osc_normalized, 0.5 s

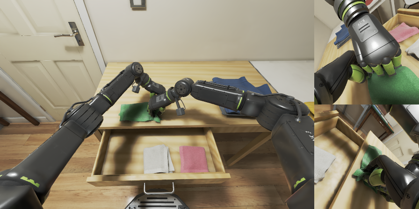R 489 5 819, 8 4 -100, 3 100 5, 3, tips 14 39 124, 19 58 124, 4 57 126, -13 52 121, -28 53 109. L 563 -8 820, -7 -4 -100, 3 100 -4, 0, tips 15 -33 125, 22 -50 126, 3 -47 125, -12 -46 122, -27 -49 110. Base. Head 0 49. Camera 99 -1 1347, 66 0 -75, 0 -100 0

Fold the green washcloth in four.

[-0.006, 0.015, 0.000, 0.000, 0.000, 0.000, 1.00, 0.000, 0.000, 0.000, 0.000, 0.000, 0.000, 0.000, 0.000, 0.000, 0.000, 0.000, 0.000, 0.000, 0.000, 0.000, -0.002, -0.016, 0.001, 0.000, 0.000, 0.000, 1.00, 0.000, 0.000, 0.000, 0.000, 0.000, 0.000, 0.000, 0.000, 0.000, 0.000, 0.000, 0.000, 0.000, 0.000, 0.000, 0.000, 0.000, 0.000, 0.000, 0.000]
